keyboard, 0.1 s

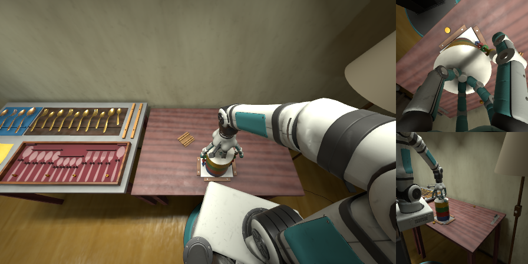R 109 624 302, 0 100 0, 0 0 100, 17, tips 0 -15 147, 89 -29 145, 10 14 146, -10 13 146, -90 -29 145. Base. Camera 847, 0 84 54, 100 0 0

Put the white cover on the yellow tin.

> r5 z3 thumb 0 -2 0
